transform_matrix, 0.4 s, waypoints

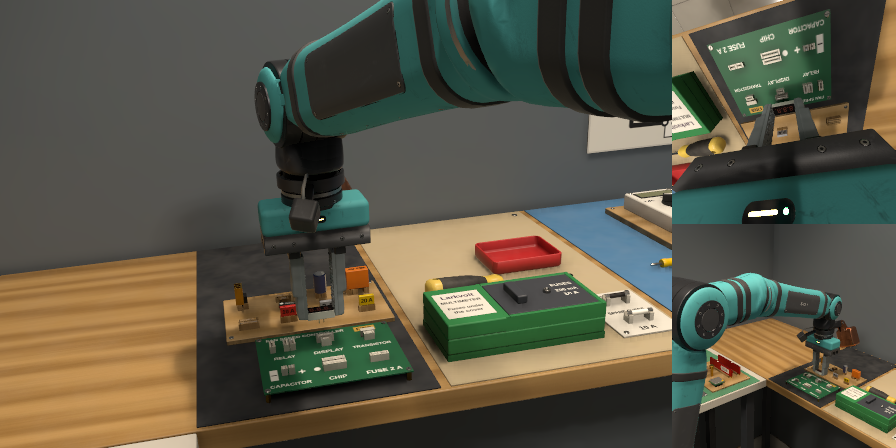R 736 -103 55, 0 0 -100, 34 94 0, 29. Camera 126 219 391, 82 -47 -33, -51 -86 -6
matrix: -0.939 0.345 0.004 0.736 0.345 0.939 0.002 -0.103 -0.003 0.003 -1.000 0.055; gripper: 0.029

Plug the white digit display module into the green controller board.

matrix: -0.936 0.352 0.000 0.727 0.352 0.936 0.004 -0.102 0.002 0.003 -1.000 0.046; gripper: 0.000
